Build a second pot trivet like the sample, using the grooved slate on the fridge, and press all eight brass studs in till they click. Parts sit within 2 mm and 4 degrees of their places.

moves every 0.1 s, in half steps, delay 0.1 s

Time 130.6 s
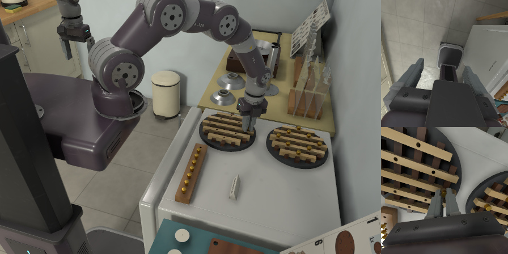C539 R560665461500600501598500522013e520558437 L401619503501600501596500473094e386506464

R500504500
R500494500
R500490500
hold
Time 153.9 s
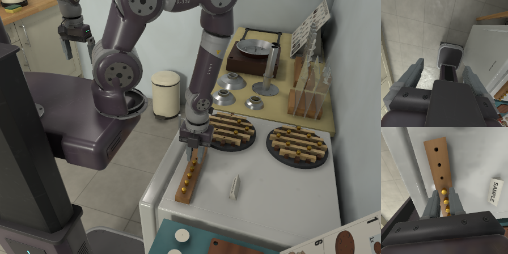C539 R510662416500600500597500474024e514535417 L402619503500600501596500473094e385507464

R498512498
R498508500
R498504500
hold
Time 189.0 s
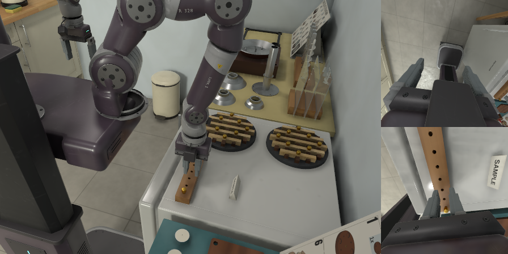C539 R506661399500600501597501474024e519535401 L402619503500600501596500473094e385508463

R473498435
R483498456
R490500477
hold
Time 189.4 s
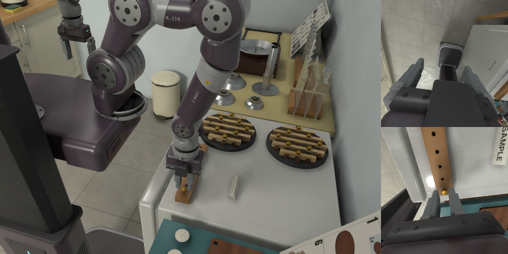C539 R502661387500600501597500474024e516536383 L402619503500600501596500473094e385508462

R498500498
hold
hold
R498502500
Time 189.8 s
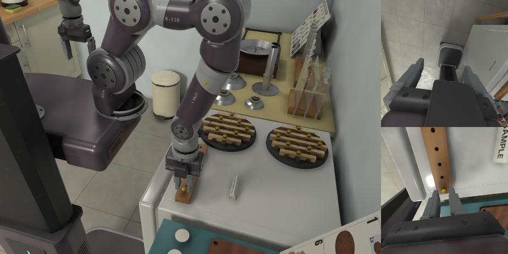C539 R502662386500600500597500474024e516536381 L402619503500600501596500473094e385508462

R498506500
R500512500
R500514500498502500500
R498514500
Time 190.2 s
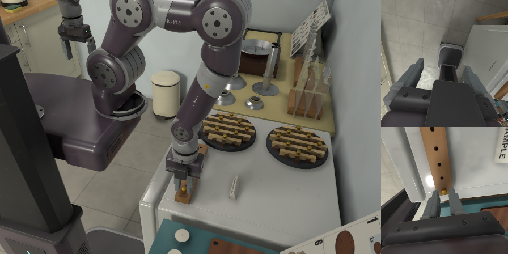C539 R502664386500600500597500474024e516538381 L402619503500600501596500473094e385508462

R498510500
hold
R498500500
R498500500500500498476
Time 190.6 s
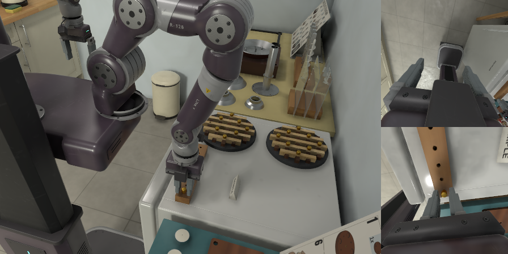C539 R502665386500600499596500473024e518541381 L402619503500600501596500473094e385508462

hold
R498498500
hold
hold
hold
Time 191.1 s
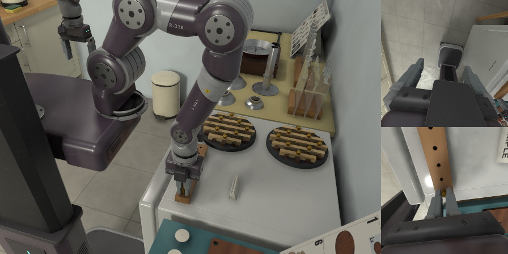C539 R502666386500600499596499473012e518541381 L402619503500600501596500473094e385508462

R498488500
R498474500
R500454502
R501442510
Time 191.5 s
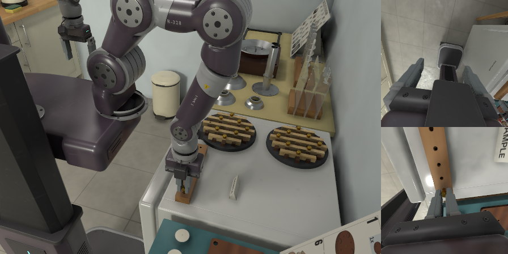C539 R502662386501600499596499473012e516538382 L402619503500600501596500473094e385508462

R506448533
R514464558
R521482583
R526494597
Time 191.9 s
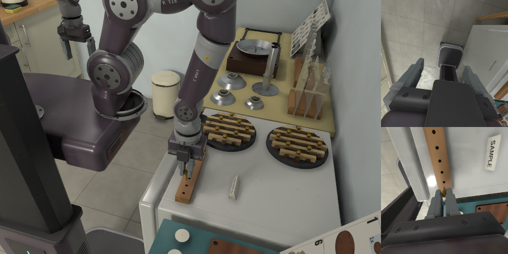C539 R504653395501600499596499473012e513527392 L402619503500600501596500473094e385508462

R527502604
R527502604
R525502603
R525502603
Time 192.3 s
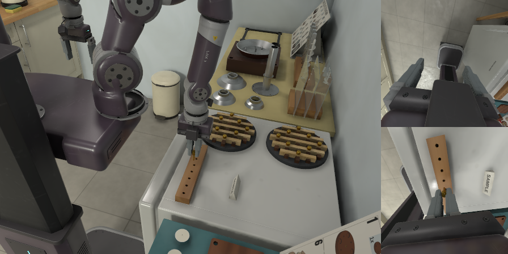C539 R509653416500600498596499473012e512526416 L402619503500600501596500473094e385508462

R527502604
R527500600e492504570 Le500502500
R522500579e502504557 Le500504500
R516498554
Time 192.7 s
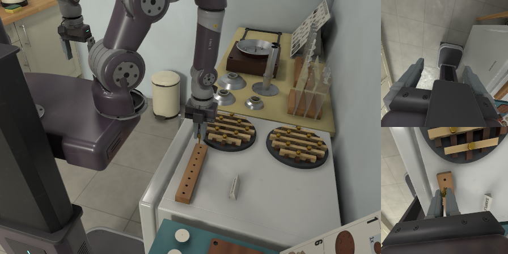C539 R514654437500600499596500473012e509527432 L402619503500600501596500473094e385508462

R514498542
R510498537
R510498539
R510498541
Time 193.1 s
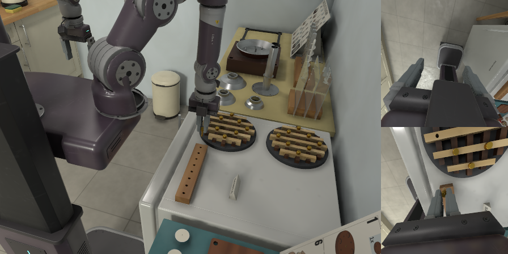C539 R517654446500600500596500473012e510528440 L402619503500600501596500473094e385508462

R510500541
R511500543
R511498543
R511496545
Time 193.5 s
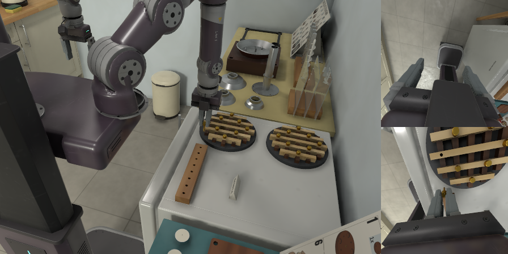C539 R519654454500600500596501473012e510528446 L402619503500600501596500473094e385508462

R515498562
R521500583
R518502576
R512500556
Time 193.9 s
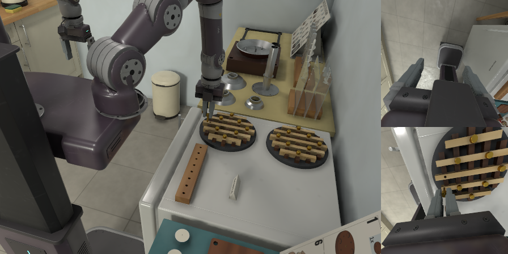C539 R523654469500600499596499473012e507531451 L402619503500600501596500473094e385508462

R505498527502500500500
hold
R498498498
hold
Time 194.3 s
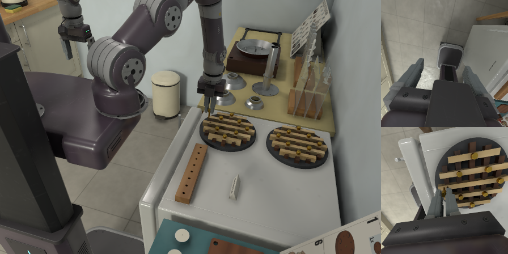C539 R524655475500600499596500473012e506533454 L402619503500600501596500473094e385508462

hold
R503504492
R506510485
R506514483502498500500
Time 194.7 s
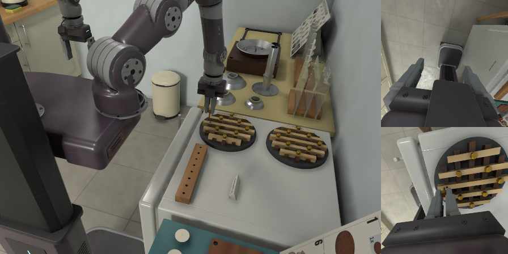C539 R525655474500600500596500473012e506534454 L402619503500600501596500473094e385508462

R503518488
R501520494
R500520498
R498520500
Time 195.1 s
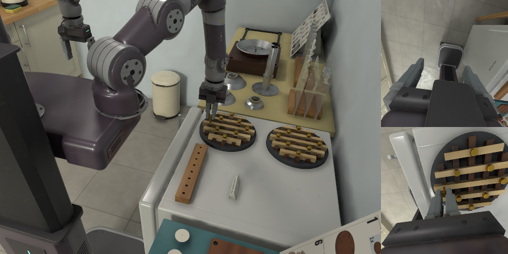C539 R526659472500600500597500474012e509537454 L402619503500600501596500473094e385508462

R498522498
R498522498
R498522498
R498520500
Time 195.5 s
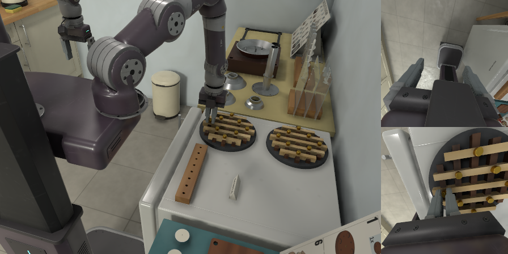C539 R526664472500600500597500474012e510541455 L402619503500600501596500473094e385508462

R498518498
R500518498
R500516498
R500506498
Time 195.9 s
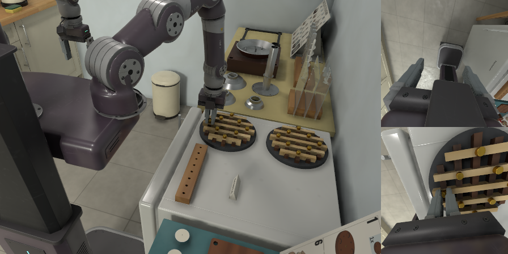C539 R526666472500600501597500474012e511543456 L401619502501600501596500473094e385508462

R500496498
R500492498
hold
hold
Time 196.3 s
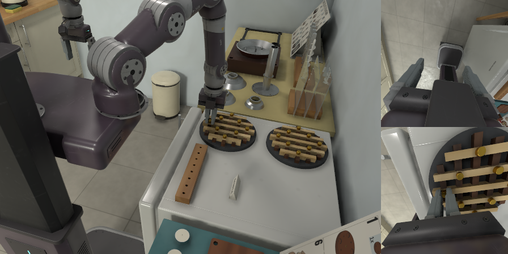C539 R526666472500600500597500474012e510542456 L402619503500600501596500473094e385508462

hold
R498498498
hold
hold
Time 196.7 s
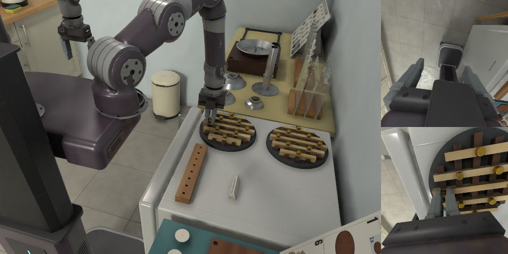C539 R526666472500600500597500474012e511542456 L402619503500600501596500473094e385508462

hold
R498498498500500500512
hold
hold
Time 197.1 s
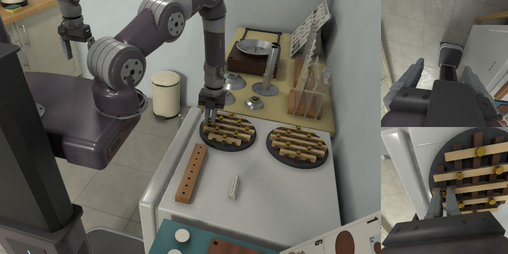C539 R526666472500600500597500474024e511542456 L402619503500600501596500473094e385508462

hold
hold
R498488500
R500476500500500500540
R500456500500500500540
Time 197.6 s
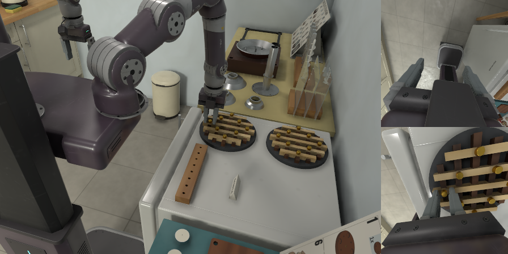C539 R526664472500600500597500474024e510541455 L402619503500600501596500473094e385508462

R500440498500500500540
R498424498500500500532
R498414500
R498412500
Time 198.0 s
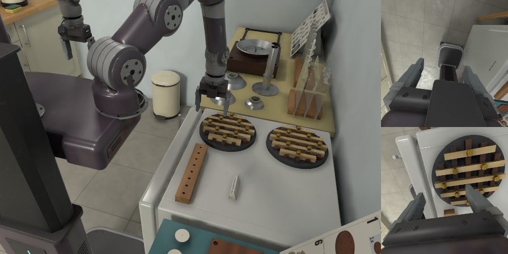C539 R526651472500600501597500474094e507532452 L402619503500600501596500473094e385508462

R498418500
R498436500
R498456498
R498476498
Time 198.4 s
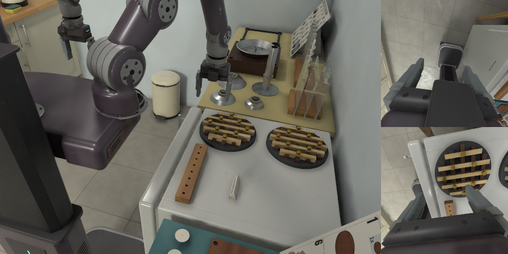C539 R526637472500600501597500474094e502520446 L402619503500600501596500473094e385508462

hold
hold
hold
hold
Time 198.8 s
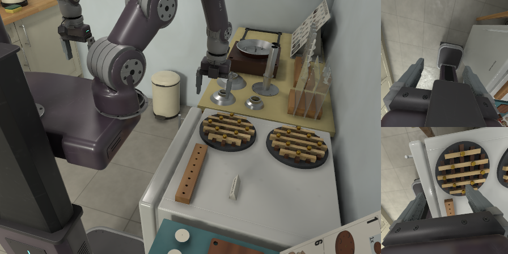C539 R526635472500600500597500474094e501518444 L402619503500600501596500473094e385508462

hold
hold
hold
hold
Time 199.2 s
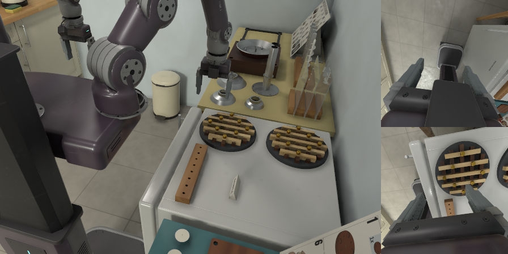C539 R526635472500600500597500474094e501518444 L402619503500600501596500473094e385508462

hold
hold
hold
hold
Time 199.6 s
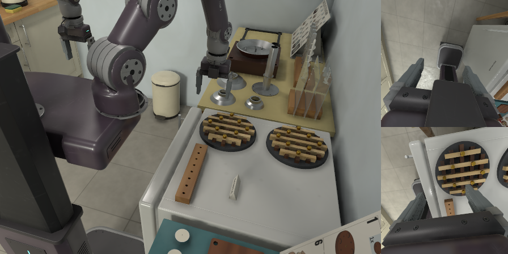C539 R526635472500600500597500474094e501518444 L402619503500600501596500473094e385508462

done
